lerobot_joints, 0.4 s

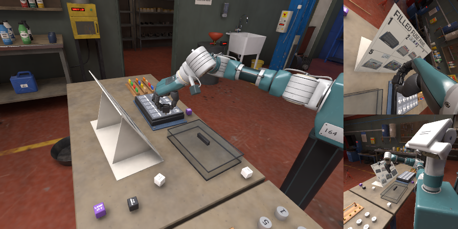R joints 107 85 -90 108 55 -104 53, 438 -507 195, -22 -21 -95, 69 -72 0, 23, tips 15 27 124, 24 65 126, 6 66 125, -10 43 56, -22 42 51. Torso joints 637. Base. Camera 873 -64 545, -62 -58 -53, -71 71 5
{"j1.pos": 107.4, "j2.pos": 84.6, "j3.pos": -89.7, "j4.pos": 107.6, "j5.pos": 54.9, "j6.pos": -103.9, "j7.pos": 52.6, "grip.pos": 24, "thumb_x.pos": 15.3, "thumb_y.pos": 27.2, "thumb_z.pos": 124.5, "index_x.pos": 24.2, "index_y.pos": 64.8, "index_z.pos": 125.5, "middle_x.pos": 6.2, "middle_y.pos": 65.8, "middle_z.pos": 124.8, "ring_x.pos": -10.2, "ring_y.pos": 43.4, "ring_z.pos": 55.8, "little_x.pos": -22.0, "little_y.pos": 41.6, "little_z.pos": 51.1, "t1.pos": 636.9, "forward.pos": 0.0, "left.pos": 0.0, "turn_left.pos": 0.0}

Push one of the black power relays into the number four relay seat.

{"j1.pos": 104.5, "j2.pos": 90.4, "j3.pos": -88.7, "j4.pos": 99.8, "j5.pos": 50.4, "j6.pos": -105.0, "j7.pos": 54.4, "grip.pos": 9, "thumb_x.pos": 17.5, "thumb_y.pos": 42.3, "thumb_z.pos": 120.4, "index_x.pos": 22.6, "index_y.pos": 56.4, "index_z.pos": 123.6, "middle_x.pos": 6.3, "middle_y.pos": 60.3, "middle_z.pos": 123.2, "ring_x.pos": -10.3, "ring_y.pos": 43.7, "ring_z.pos": 55.6, "little_x.pos": -21.3, "little_y.pos": 40.8, "little_z.pos": 51.8, "t1.pos": 636.9, "forward.pos": 0.0, "left.pos": -0.1, "turn_left.pos": 0.0}
